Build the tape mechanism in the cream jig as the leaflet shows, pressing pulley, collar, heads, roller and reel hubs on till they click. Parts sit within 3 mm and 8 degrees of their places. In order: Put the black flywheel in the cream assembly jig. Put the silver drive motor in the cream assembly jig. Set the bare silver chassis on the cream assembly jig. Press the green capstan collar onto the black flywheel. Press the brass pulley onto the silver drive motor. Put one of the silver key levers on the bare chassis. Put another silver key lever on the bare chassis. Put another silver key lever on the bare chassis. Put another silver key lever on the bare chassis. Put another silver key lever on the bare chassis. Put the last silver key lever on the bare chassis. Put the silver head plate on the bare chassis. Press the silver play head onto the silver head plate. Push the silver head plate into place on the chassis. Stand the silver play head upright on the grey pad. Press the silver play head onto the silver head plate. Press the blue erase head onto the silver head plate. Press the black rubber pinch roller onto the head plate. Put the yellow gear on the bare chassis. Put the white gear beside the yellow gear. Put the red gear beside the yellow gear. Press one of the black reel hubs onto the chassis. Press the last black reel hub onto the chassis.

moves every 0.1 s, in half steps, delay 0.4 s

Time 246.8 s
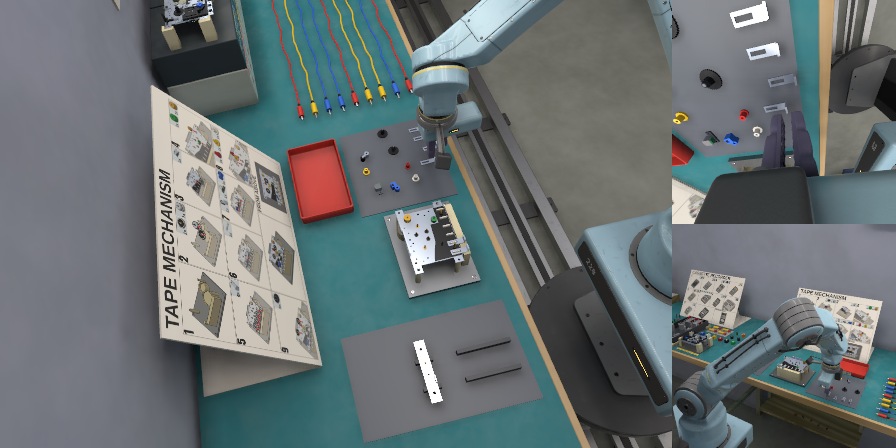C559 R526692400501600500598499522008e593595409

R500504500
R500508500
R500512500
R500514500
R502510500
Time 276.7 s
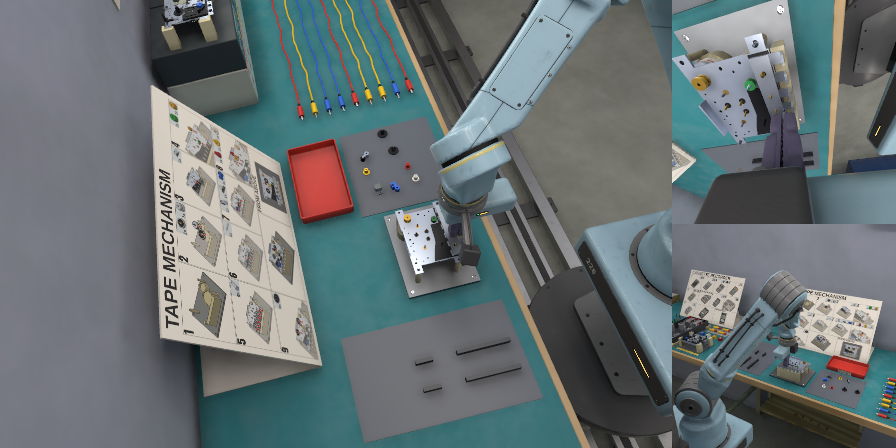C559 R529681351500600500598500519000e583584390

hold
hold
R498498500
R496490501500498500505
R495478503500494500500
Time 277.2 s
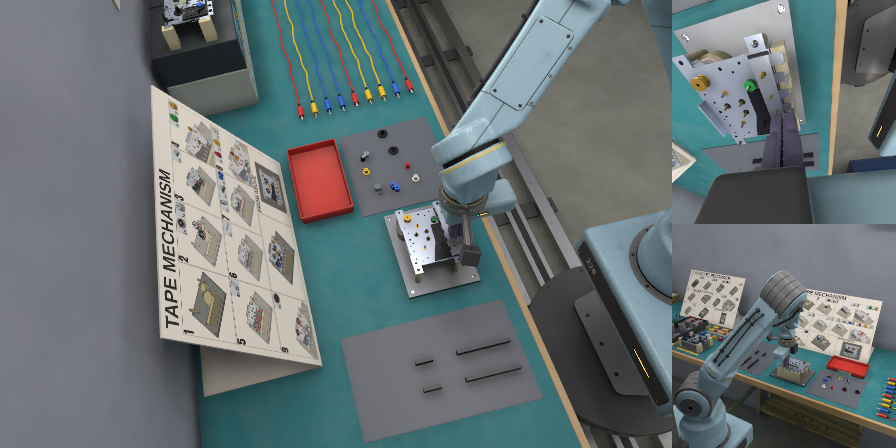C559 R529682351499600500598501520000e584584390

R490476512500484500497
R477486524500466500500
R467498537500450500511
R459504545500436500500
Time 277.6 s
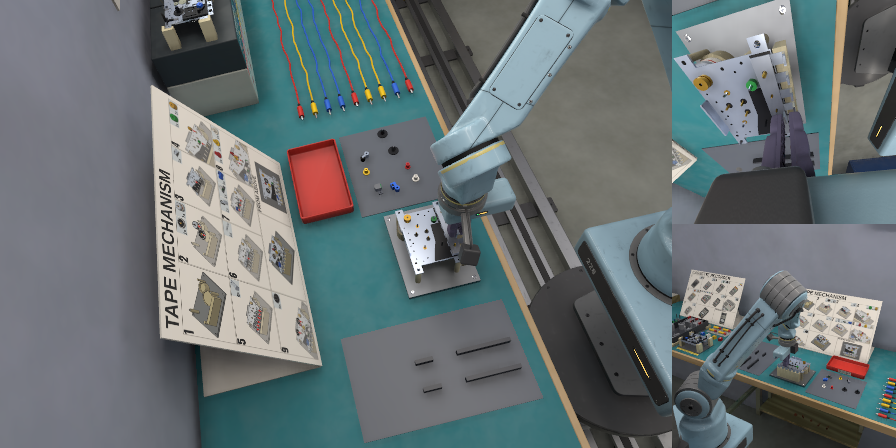C559 R528681351499600500598501520011e584584390

R454510548500430500500
R452516552502428500500
R452518552502428500500
R452520552502428500500
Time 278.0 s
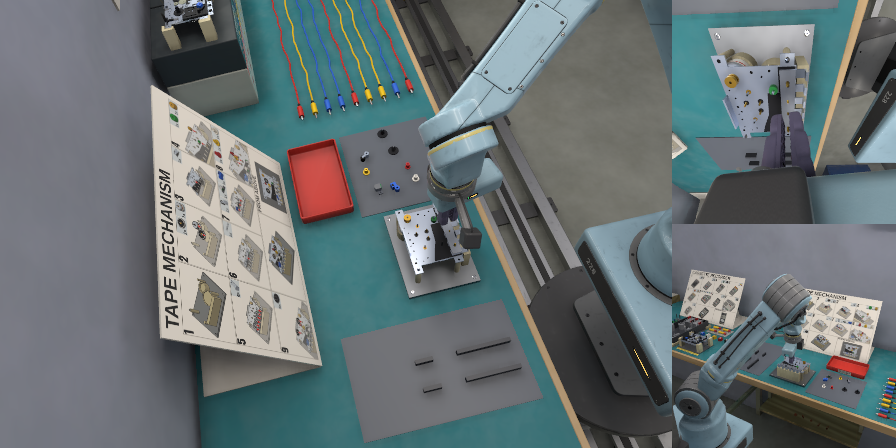C559 R524677356500600500590501543008e584587394

R454524550500428500500
R454528550500426500500
R454530550502430500500
R457532545502436502500
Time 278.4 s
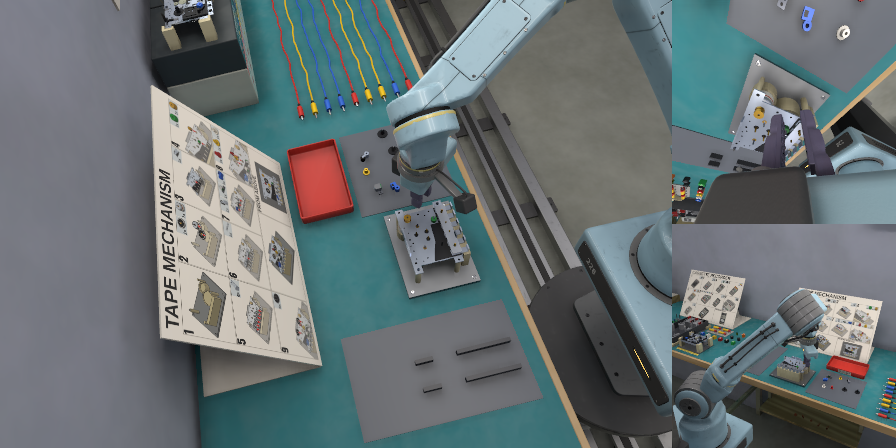C559 R513681368500600500551500586017e578598404

R467532535500450502500
R479530523500468500500
R490520510502482500500
R497510506
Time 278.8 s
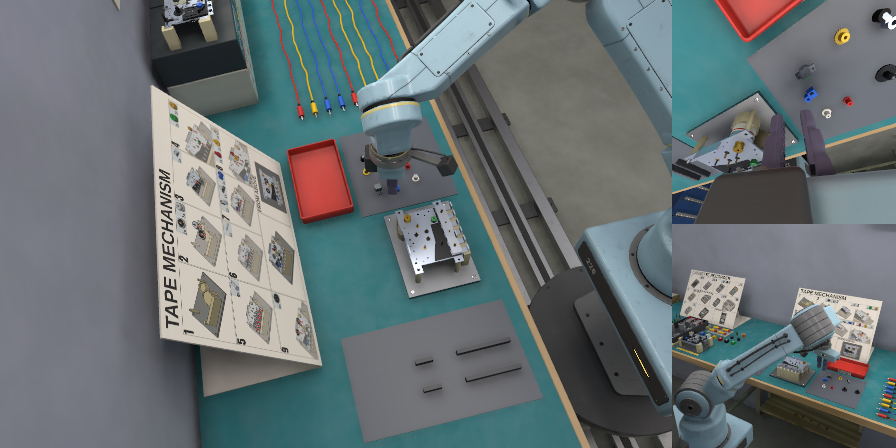C559 R504686378501600500506500600017e574606408

hold
hold
hold
R498504500
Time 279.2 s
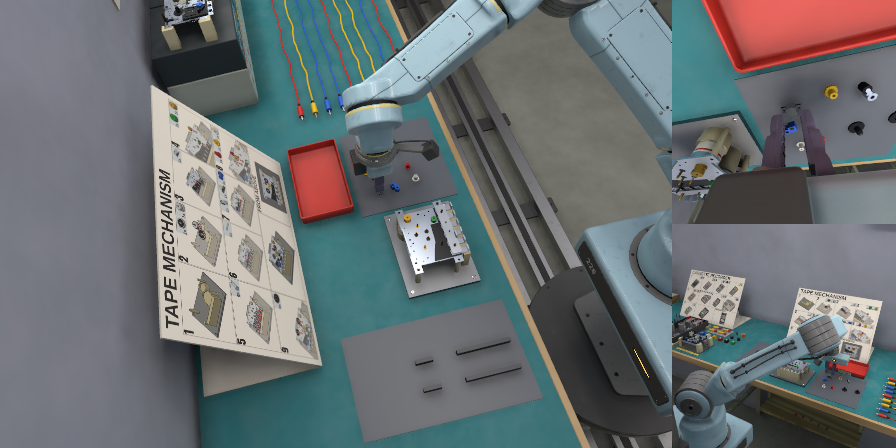C559 R499692384500600500478500598017e570612410

R498508500
R500512498
R502514498
R500510502
R497502504
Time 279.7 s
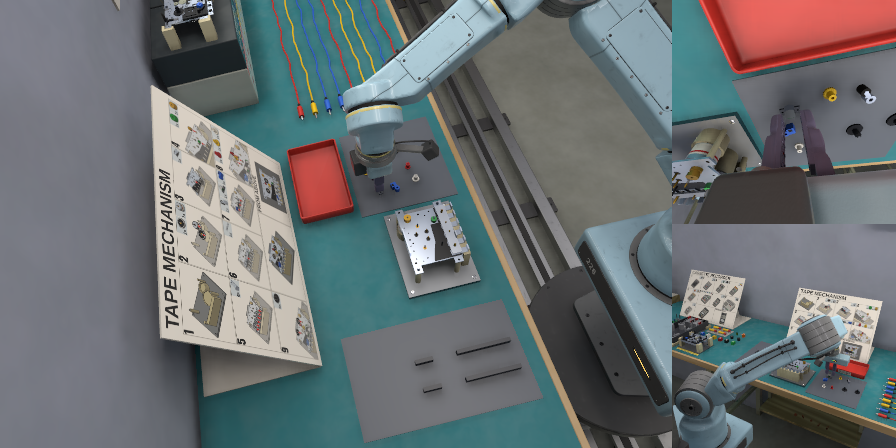C559 R499693384500600501478499598017e570612410

R499500504
R500500502
R500500500500500500490
hold
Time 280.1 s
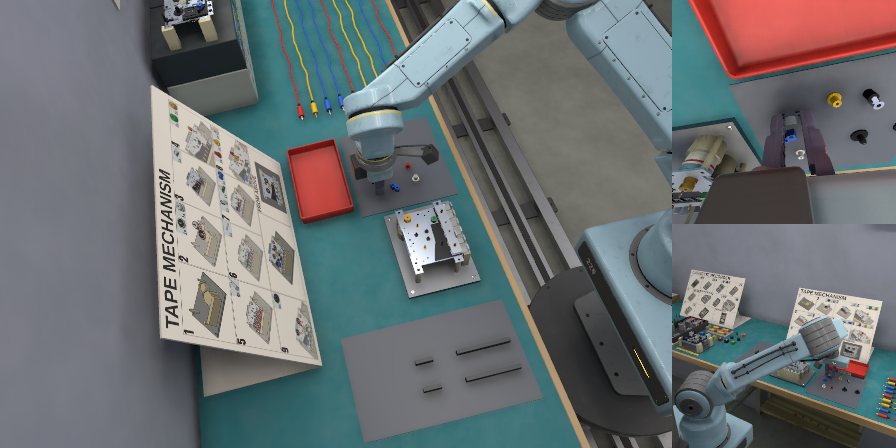C559 R499695384500600501478499598017e569613411

R500500500
hold
hold
hold
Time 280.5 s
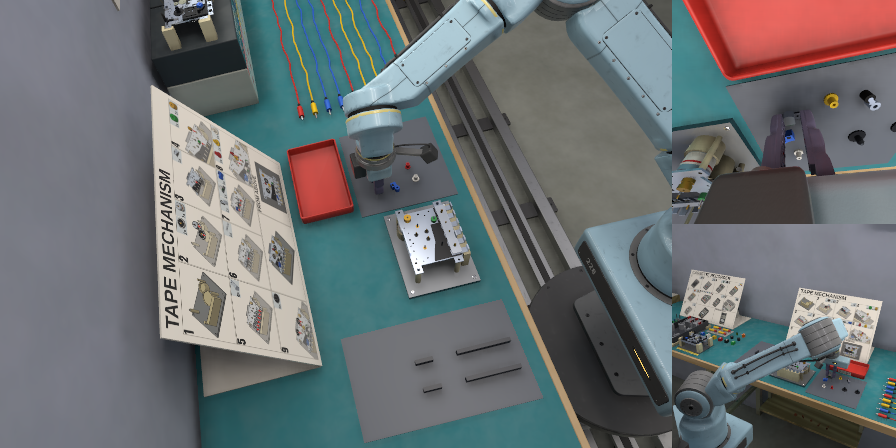C559 R499695384500600501478499598015e569614411

R500498500
R500482498
R505464495
R521452475
R541450455500502500500
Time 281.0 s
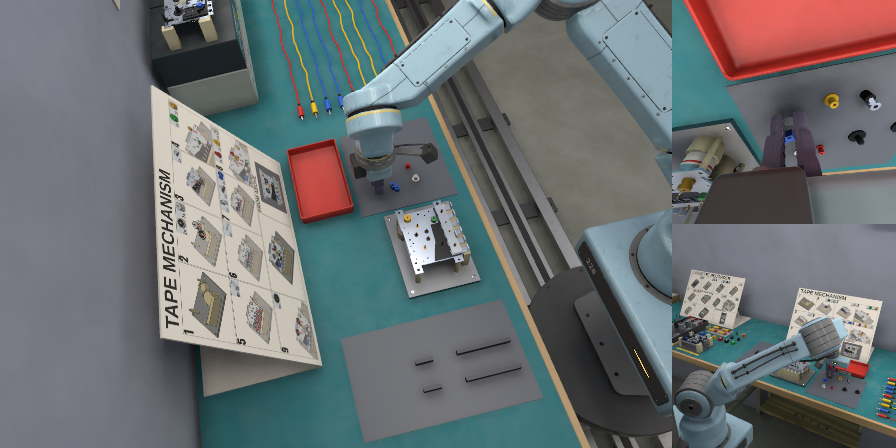C559 R499695384500600501478499598010e569614411

R557450435
R565456427
R569464423500502500500
R569472425
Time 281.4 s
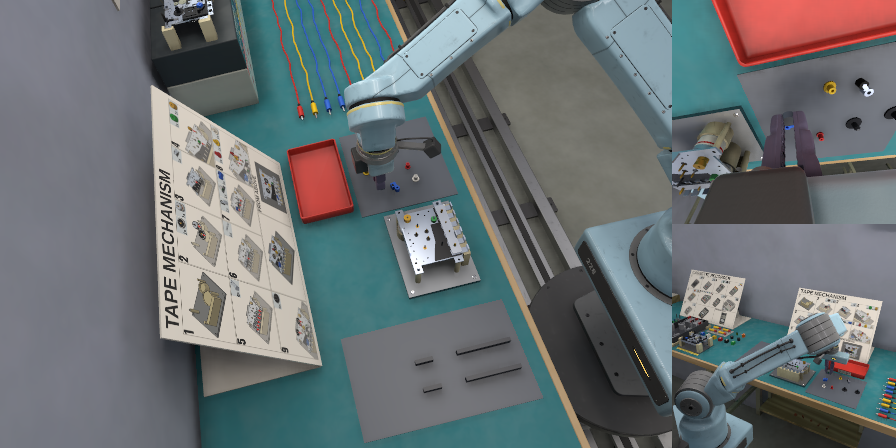C559 R500689382500600501478499598010e572609409

R562484430498502498500
R549496444
R534510462
R521518477e493506503
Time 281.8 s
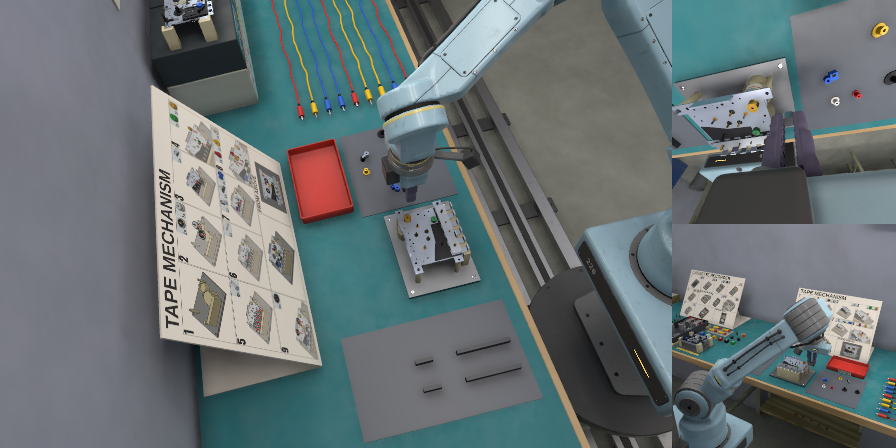C559 R514679367499600501480499598010e579598405

R506514491
hold
R500500500
hold
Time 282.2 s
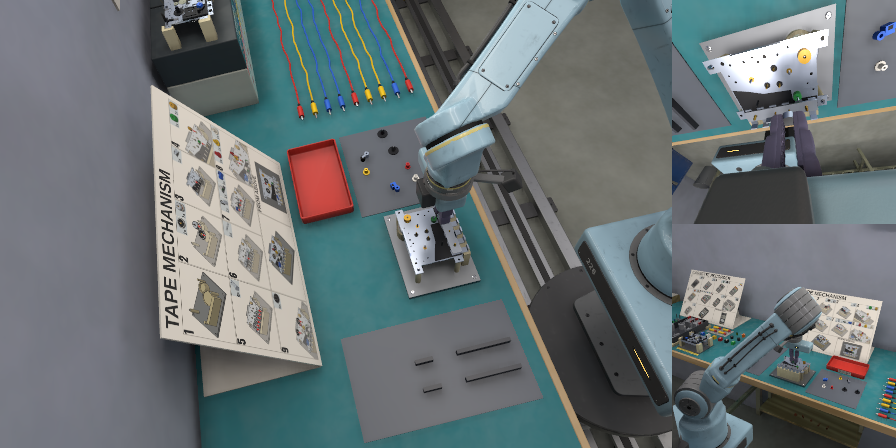C559 R525678354500600501480499598010e582593401

hold
R500502500
R500506500500500498500
R500508500
R500510500
hold
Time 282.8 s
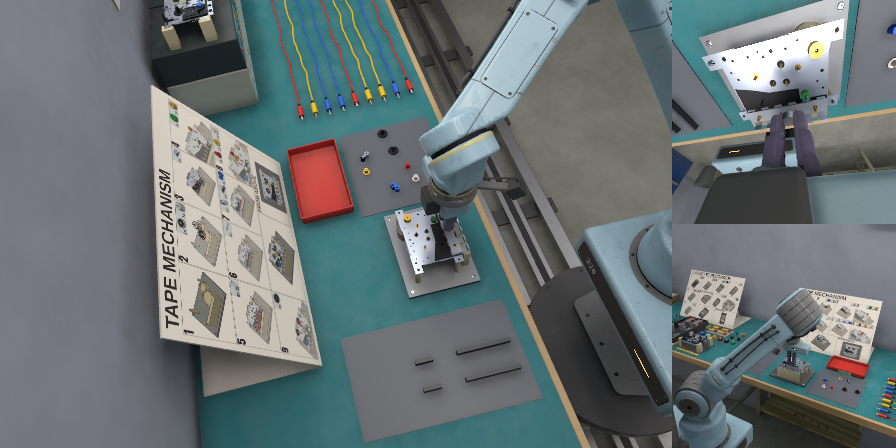C559 R525679353500600500480500598010e581594402

hold
hold
R500502500
R500506500
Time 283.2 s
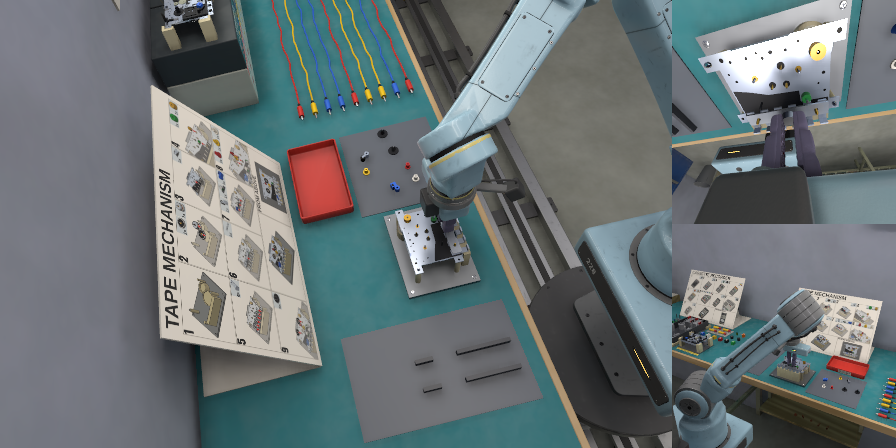C559 R526681353501600500480500598010e580595402

R500508500
R500508500
hold
R500508500500500500500
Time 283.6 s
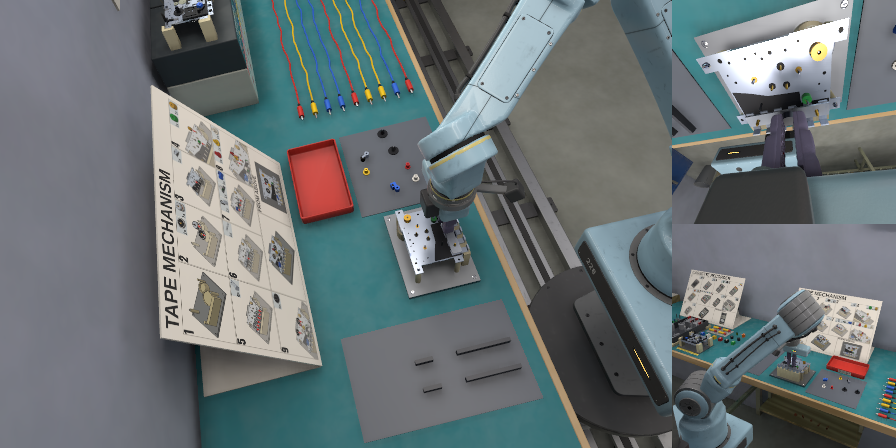C559 R526681353501600500480500598010e580595402

R500506500
R500502500
R500500500
R500496500
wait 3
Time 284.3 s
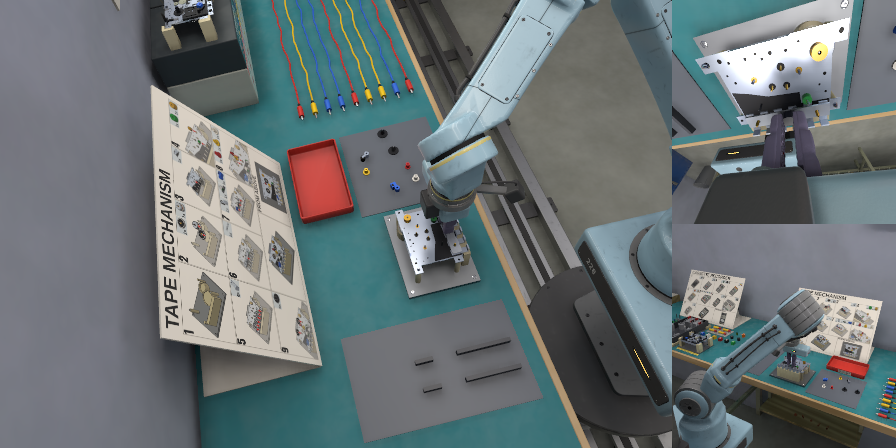C559 R526681353501600501481500598010e580595402

R500502500
R500504500
hold
R500502500500500500504
hold
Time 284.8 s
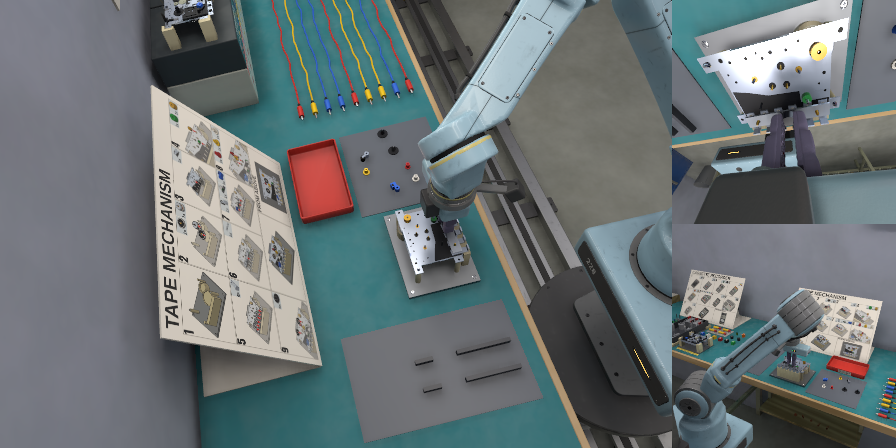C559 R526681353501600501481500598010e580595402

R500500500
R500498500
R500494500
R497480504
R492470513500496500500
R473484544500490500500
R453512575500486500511
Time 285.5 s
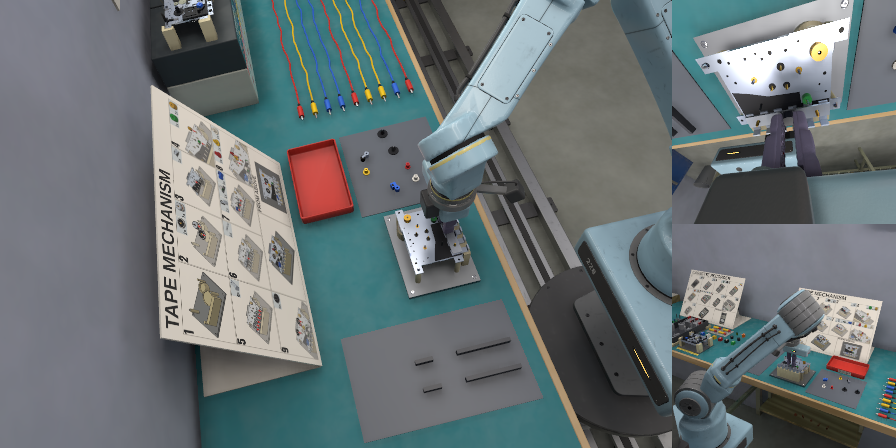C559 R526681353501600501481500598010e580595402

R442534593500482502500
R442542591500480502500
R448548582500482500500
R457548565500486500500
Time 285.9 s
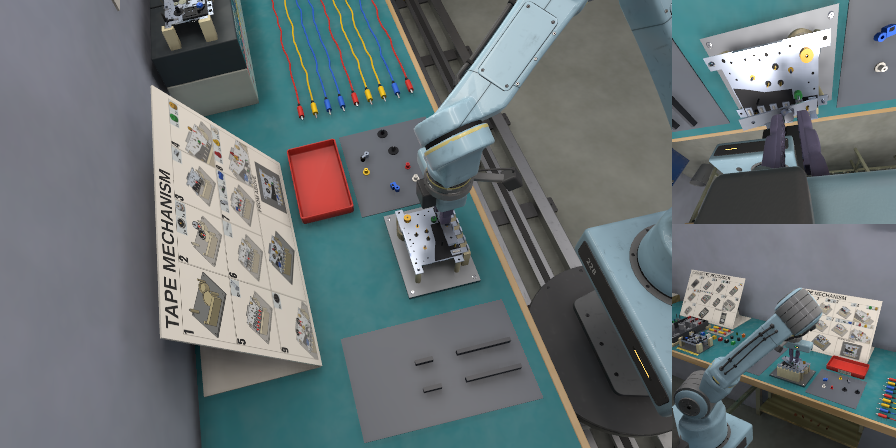C559 R523677357501600501477500597014e582594402

R472542542502492502500
R485536524502496502500
R494520509
hold
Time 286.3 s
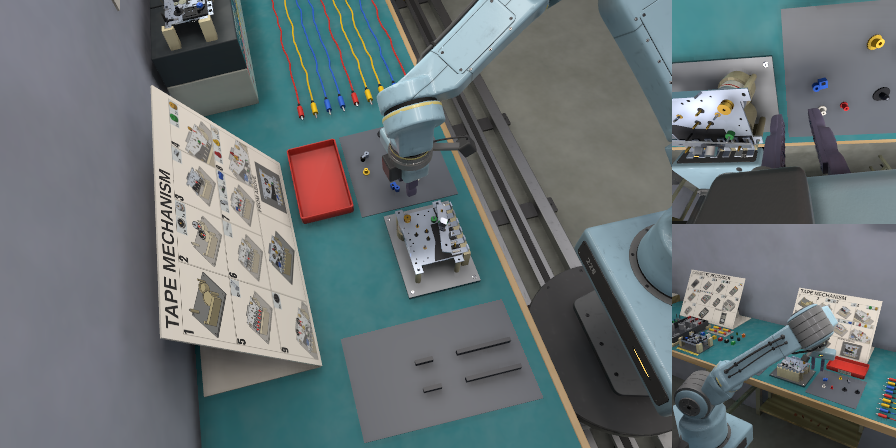C559 R511685376501600500464500593025e579604410

R500502500
hold
hold
hold
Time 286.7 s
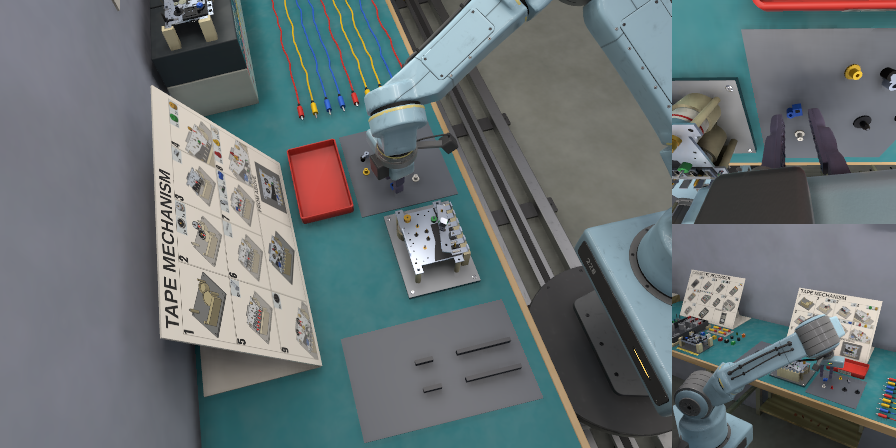C559 R507693383500600500460500592025e576610413

R500504500
R500508500
R500512500
R500514500
R498510502
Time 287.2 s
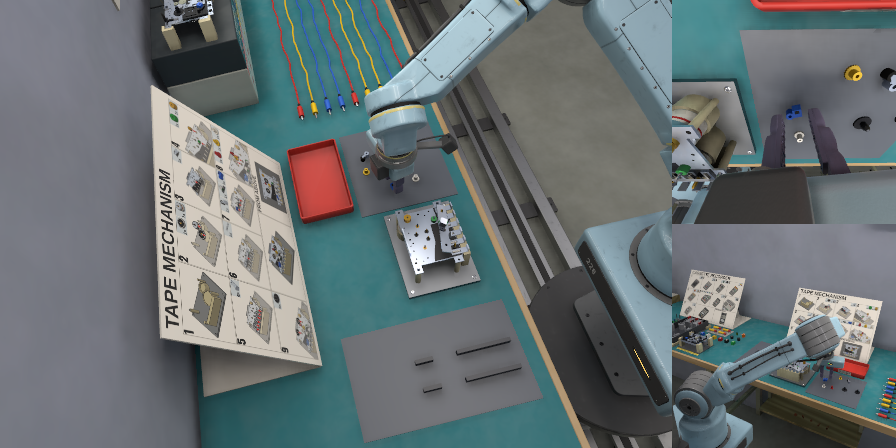C559 R507693383500600501460499592025e576610413

R498504502500500500486
R500500502
hold
hold
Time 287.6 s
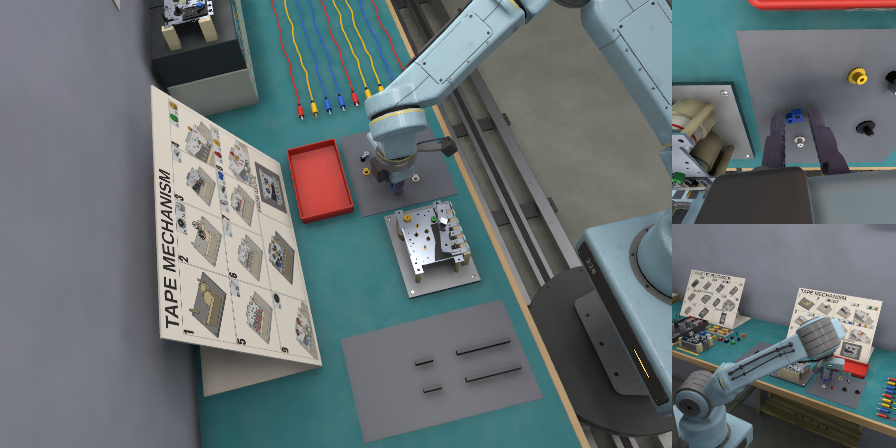C559 R507696383500600501460499592025e575611413

hold
hold
R500496500500500500490
R500480500
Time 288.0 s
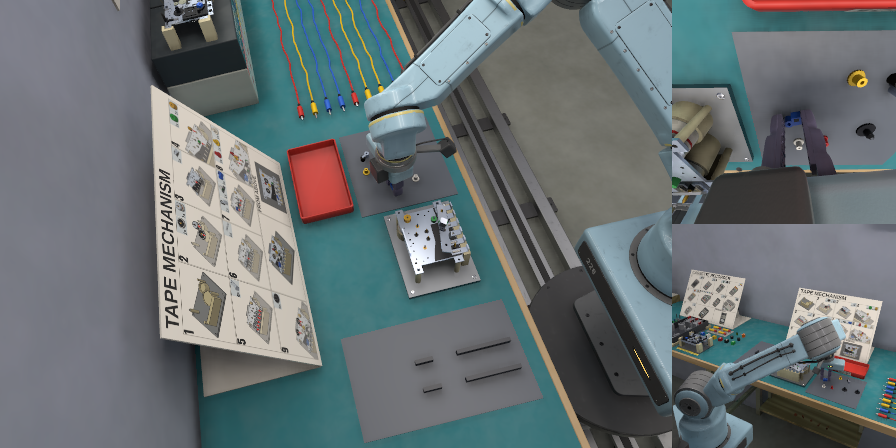C559 R507696383500600501460499592017e575611413

R503462494
R513446474500504500500
R528438448500508500500
R541442424500512500500
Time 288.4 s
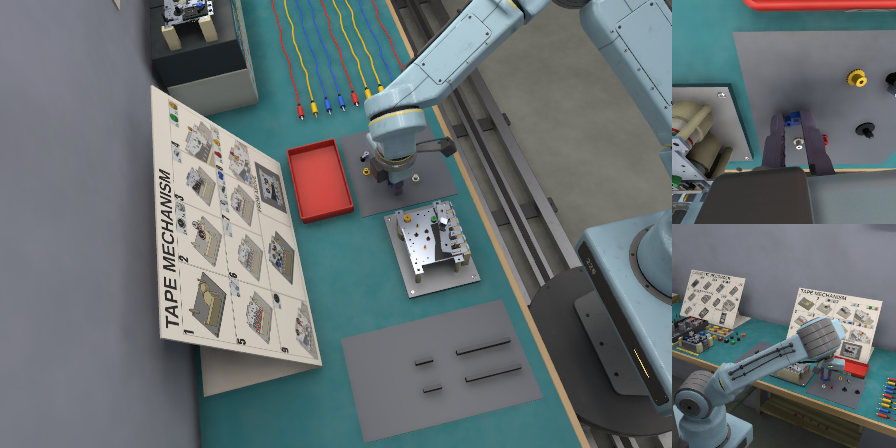C559 R507695383500600501460499592017e575611413

R548454407498514498500
R551466400498516498500e508464467
R553476400500516498500e502470466
R547490413500514500500
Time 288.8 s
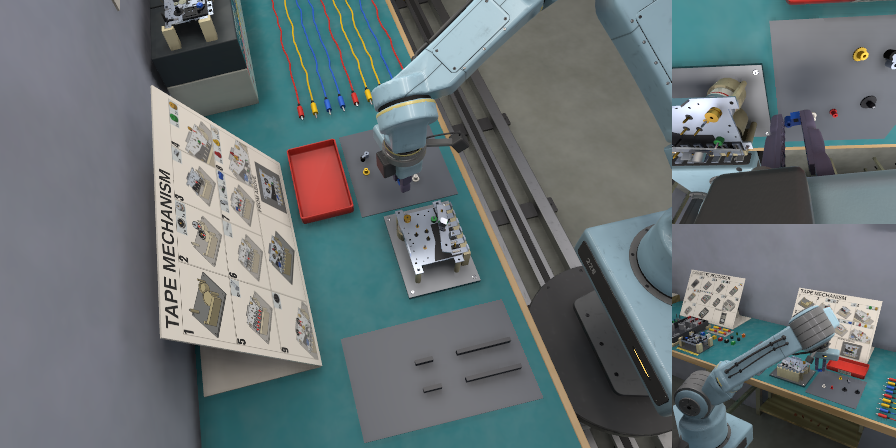C559 R511683375499600501464499593017e579604410

R538500428498512500500
R528510448498508500500
R516516470500504498500
R507512485
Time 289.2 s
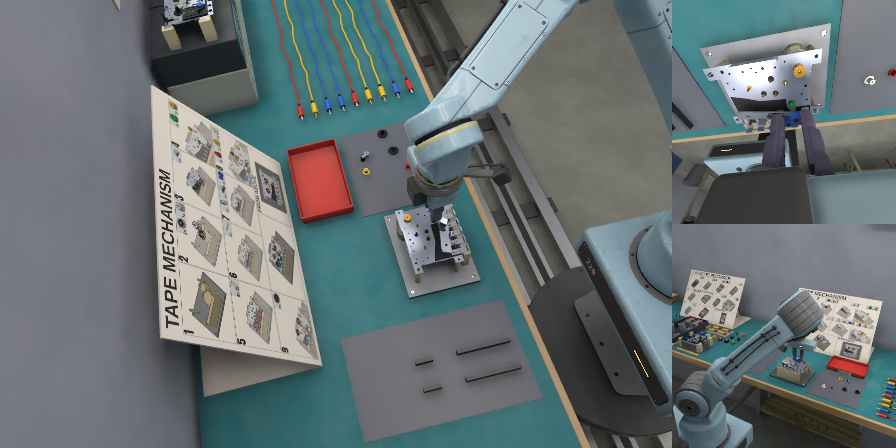C559 R522676355500600501475499597017e581595402

hold
hold
hold
R500502502498500502500
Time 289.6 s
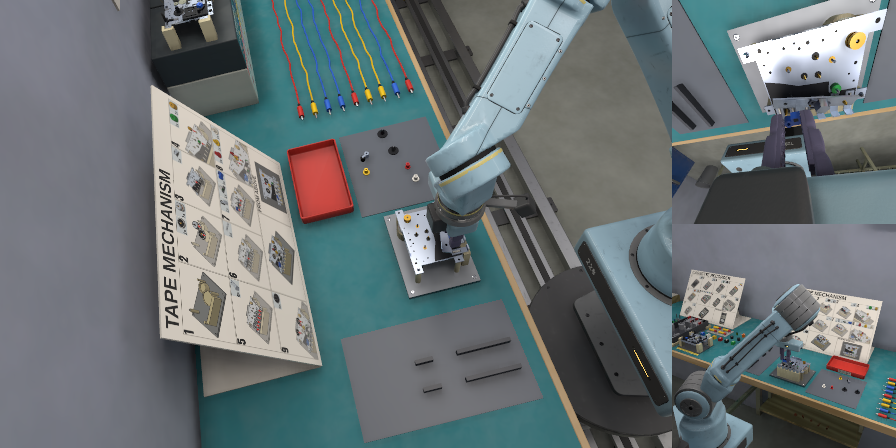C559 R527679345501600501481499598017e578593397

R500506502497502504500
R500510500
R500512500
R500510500
hold
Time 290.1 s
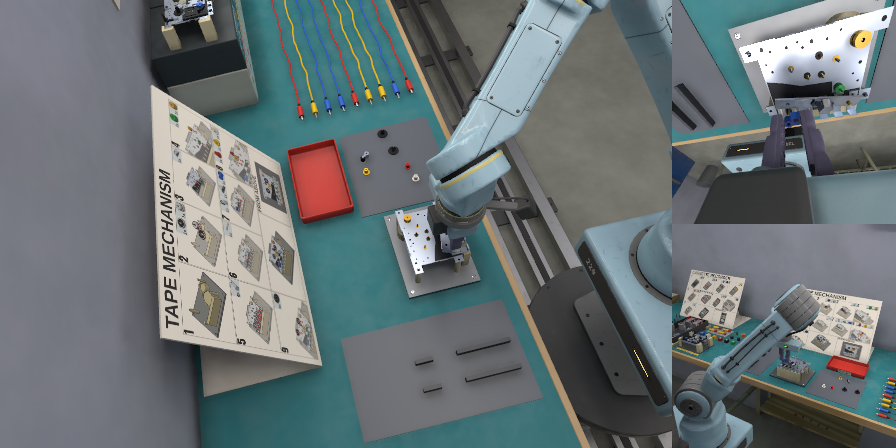C559 R527679345500600500480500598017e578593397

hold
hold
R500502500
R500498500
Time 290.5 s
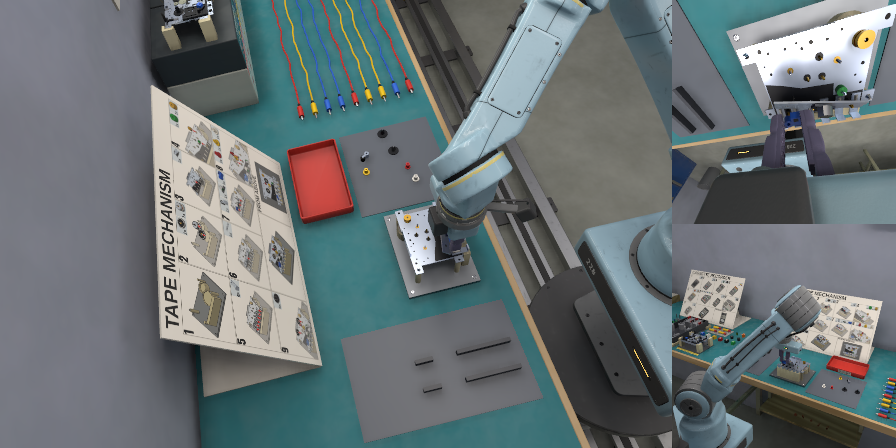C559 R527680345499600500482500598017e578593398

R500492500
R500490500
hold
hold
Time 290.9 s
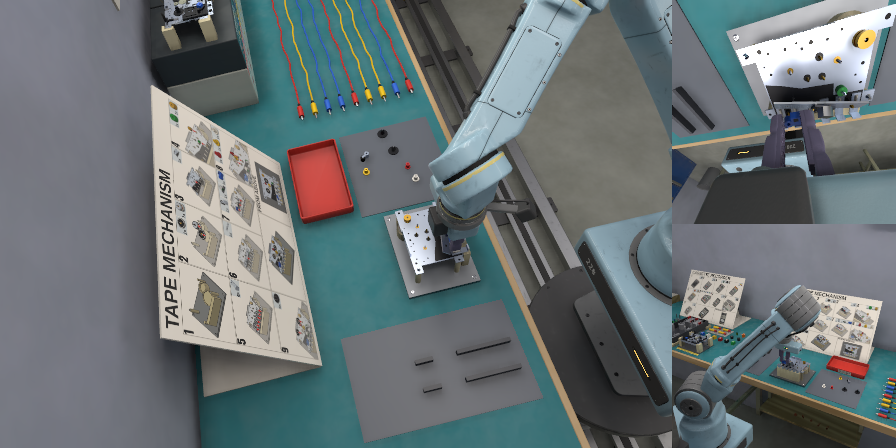C559 R527680345499600500481500598017e578593398

hold
R500502500
R500506500
R500510500
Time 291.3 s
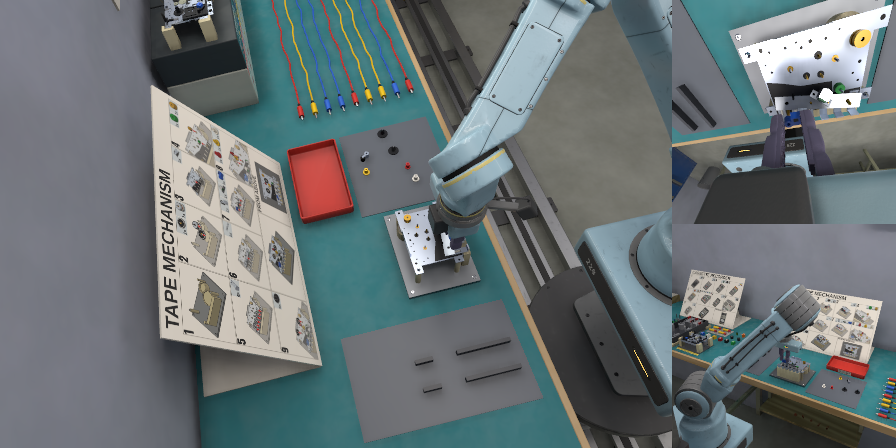C559 R527679345499600500481500598017e579593398

R500512500
R500510500
R500510500500500498500
hold
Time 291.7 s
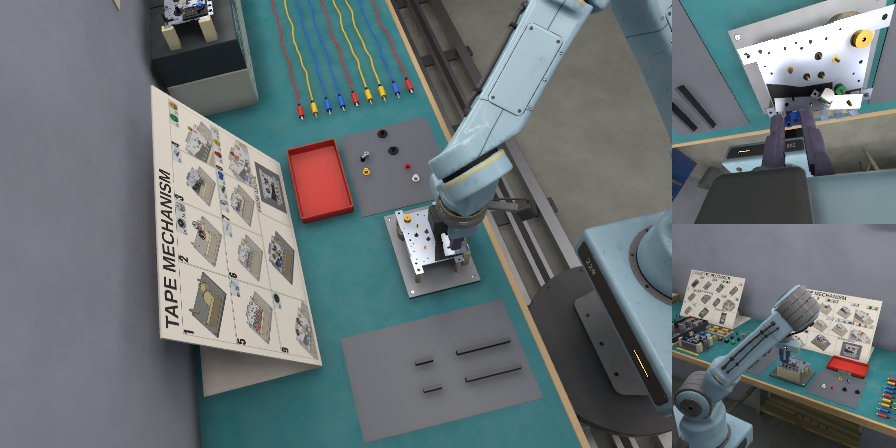C559 R527680345499600500481500598017e578593398

hold
R498504502
R498500502
R500496500
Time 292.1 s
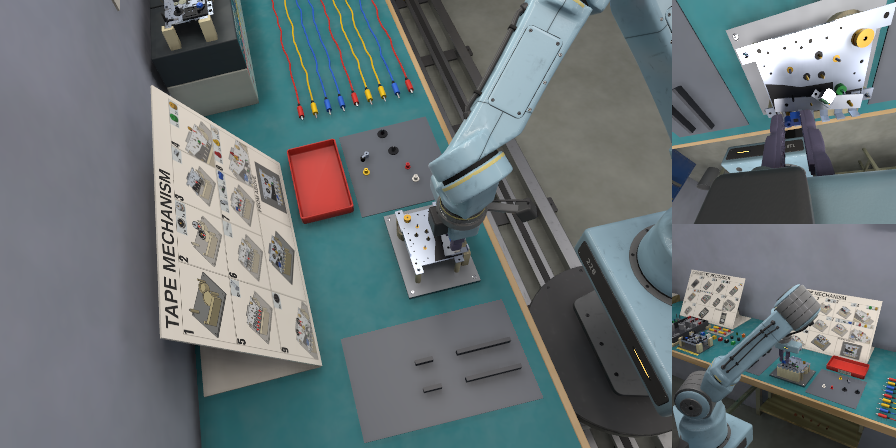C559 R527680345500600501482499598017e578593397

R500492500
hold
hold
hold
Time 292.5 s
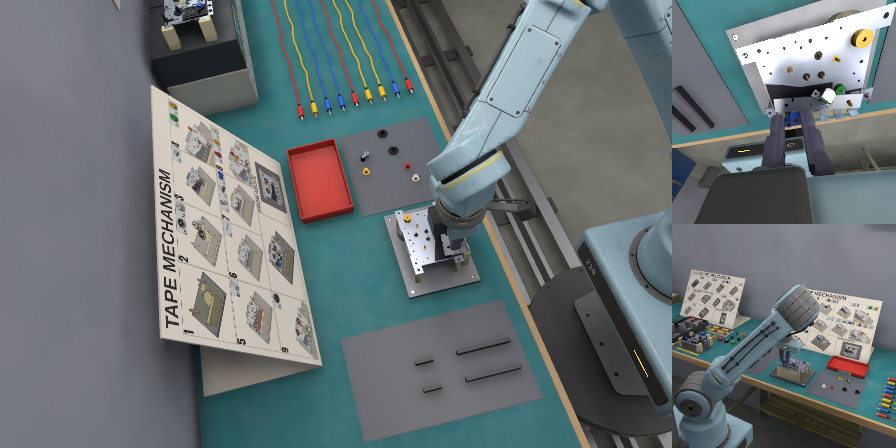C559 R527680345500600500482500598017e578593397

R500502500
R502506500498500502500
R502510500
R500512500
R500510500
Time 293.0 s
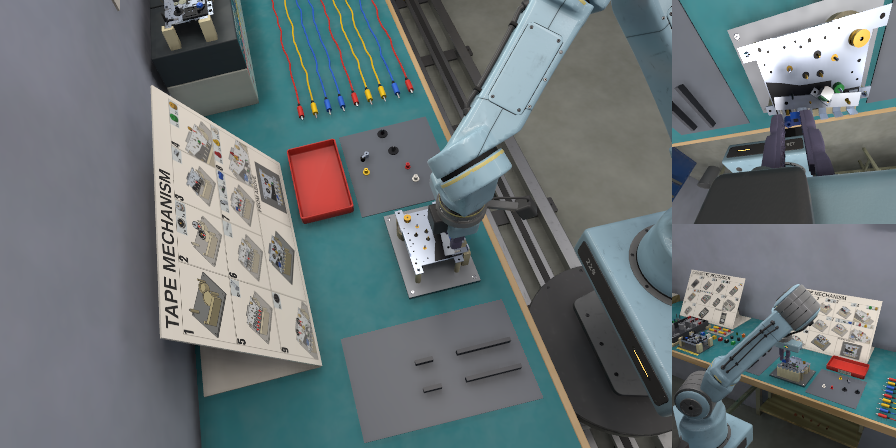C559 R527679345500600500481500598017e579593397

hold
hold
hold
R498504500
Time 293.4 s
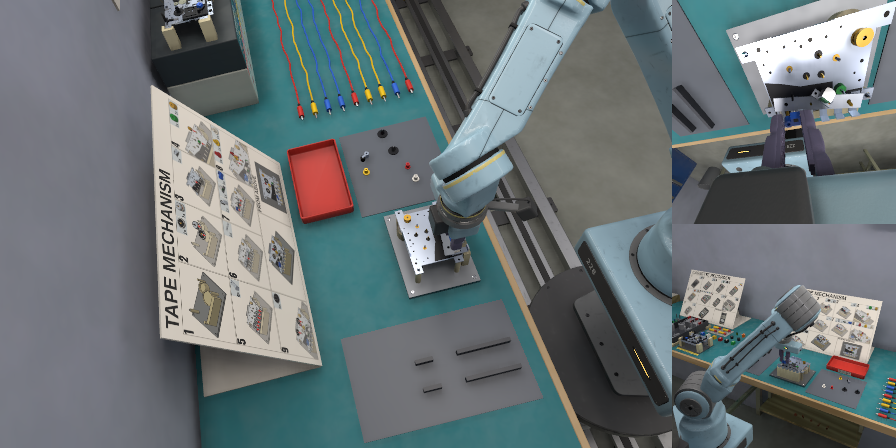C559 R527680345499600500482500598017e578593398

R498500500
R500496500
R500492500
hold
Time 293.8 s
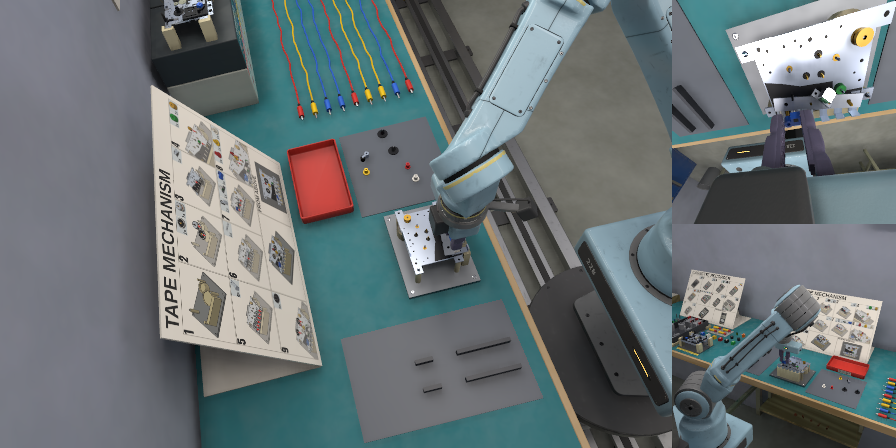C559 R527680345499600500481500598017e578593398

hold
hold
R500502498500500498500
R498506498
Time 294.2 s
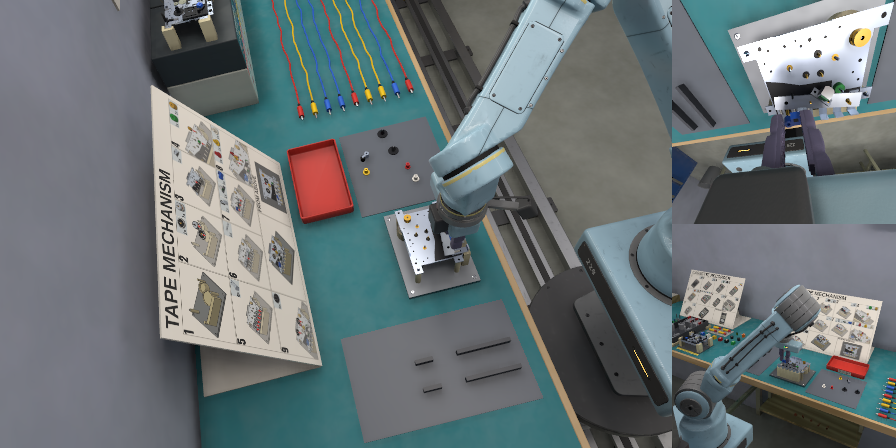C559 R527679345499600499481501598017e579593398

R498510500500502498500
R500512502
R500510500
hold
hold
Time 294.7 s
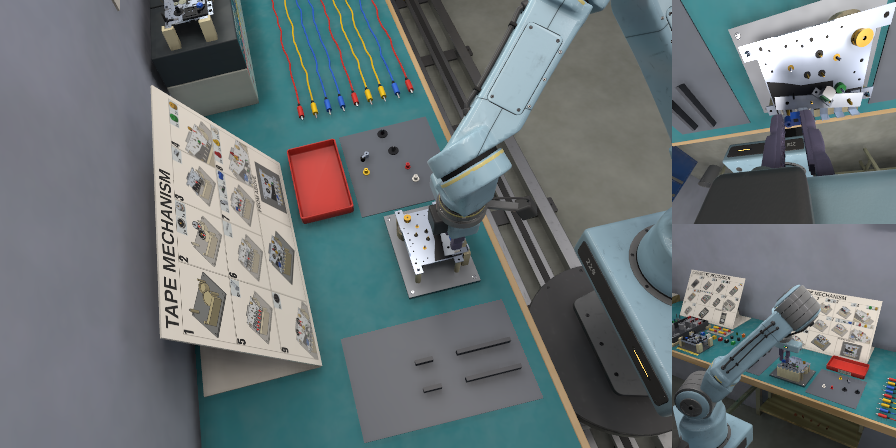C559 R527679344500600499481501598017e578593398

R498504500
R498500500
R500496500
R500492500
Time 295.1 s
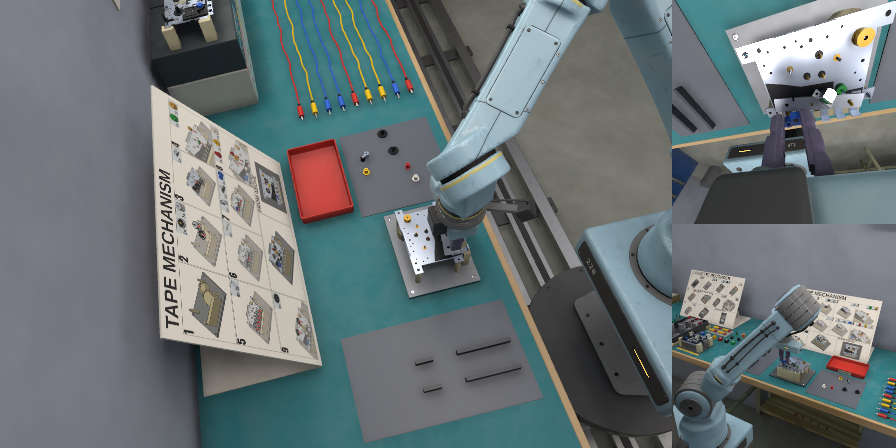C559 R527680345500600500482500598017e578593397

hold
hold
hold
R502500500
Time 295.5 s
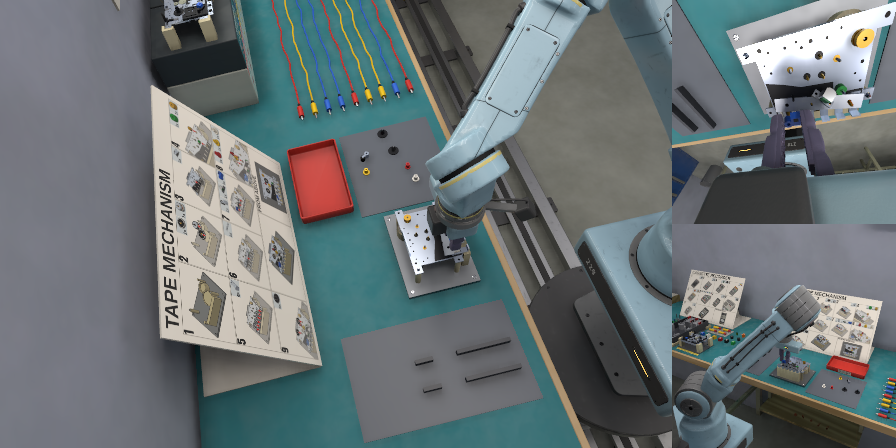C559 R527680345501600499482501598017e578593398

R504500501500498500500
R502502500
R500506500
R500510500
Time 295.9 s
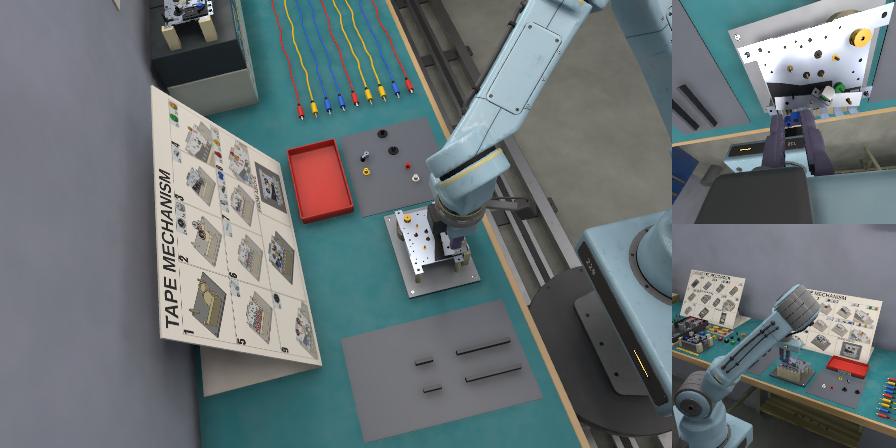C559 R527679345501600499482501598017e578593397

R500512500
R500510500
hold
hold
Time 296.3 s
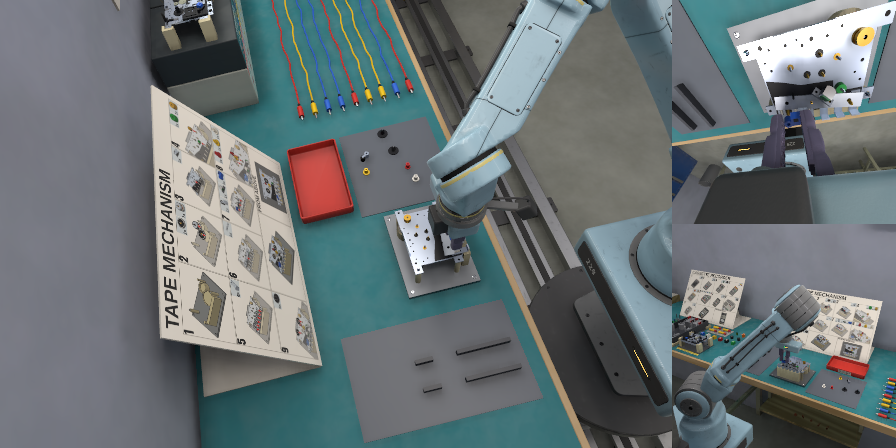C559 R527680345501600499481501598017e578593398

hold
R500504500
R500500500
R500496500
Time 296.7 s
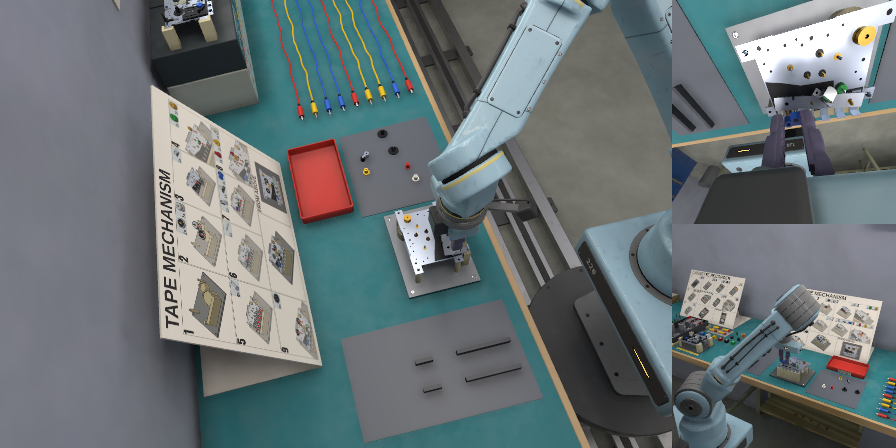C559 R528680345500600500482500598017e578593397

R500492500
R500492500
hold
hold
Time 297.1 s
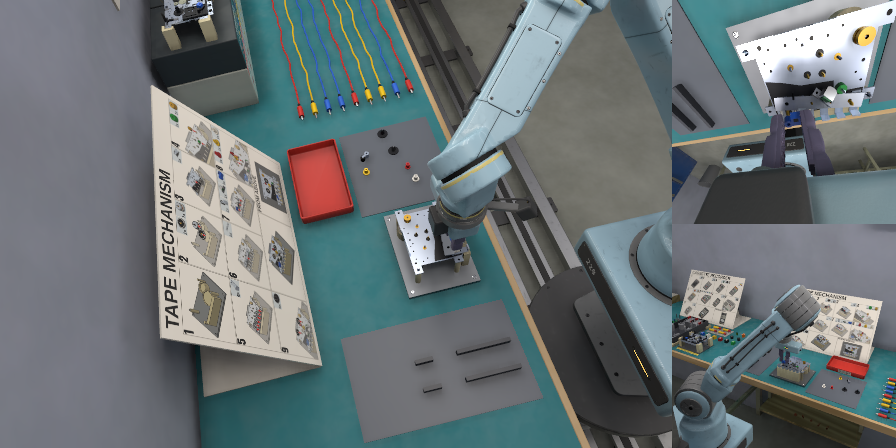C559 R528680345501600499481501598017e578593398

hold
R491494515
R478488530
R464492550
R451500566
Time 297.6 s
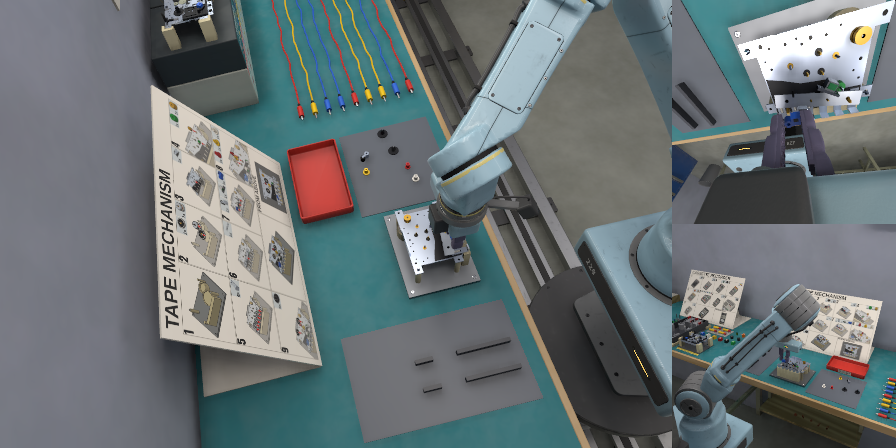C559 R528679345501600499481501598017e579592397

R444510581
R439518588500500502500
R436528590
R442538583
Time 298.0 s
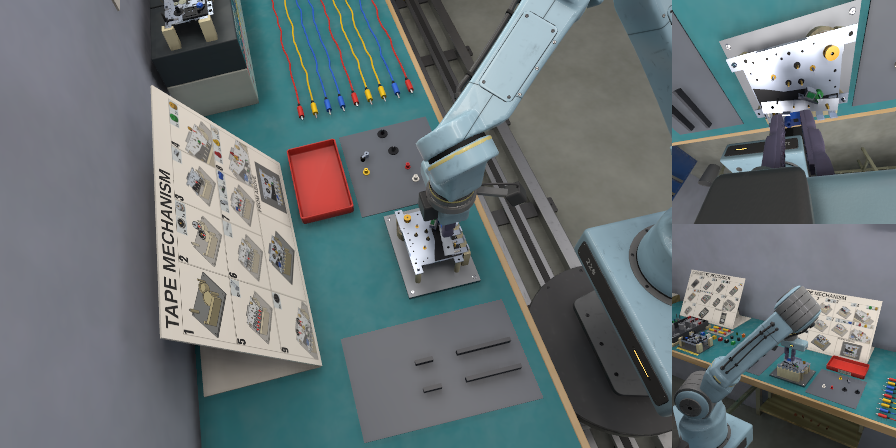C559 R523677351501600499481501598017e580593400

R454548563
R470552543
R483546523
R492536509
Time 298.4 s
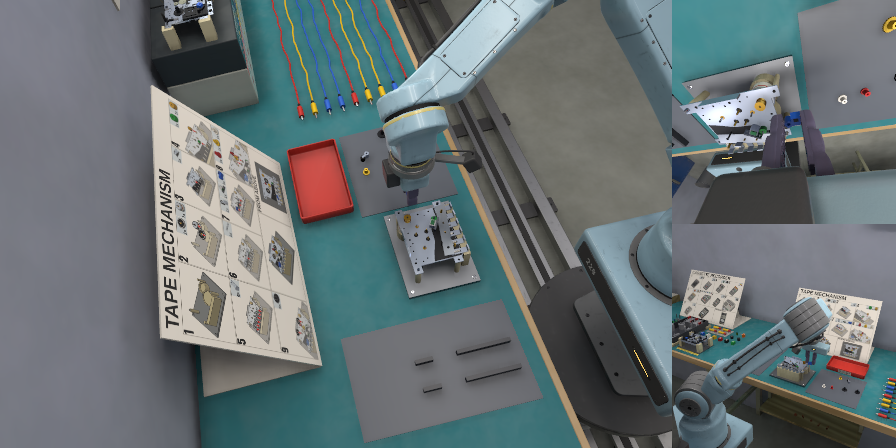C559 R510681369500600499481502598017e578600406

R498524502
R500514500
R500510500
R500510498
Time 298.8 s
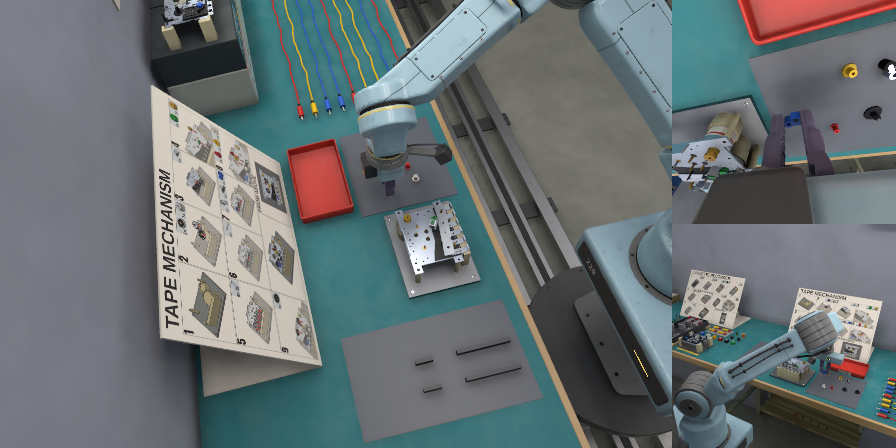C559 R503691380500600499481501598017e573609410

hold
R502502500500502500514
R500500500500502500508
R500500500500500500500
